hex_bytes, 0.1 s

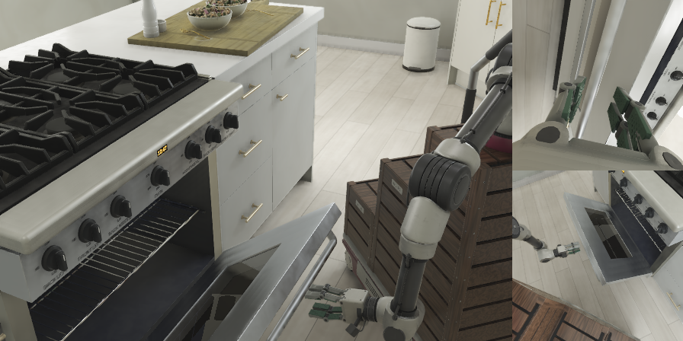R 143 1082 1204, -87 21 44, -19 -98 9, 50. Camera 1556, -1 49 87, 100 2 0

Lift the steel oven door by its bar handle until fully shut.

8027E68AD80D7FF7F98E2
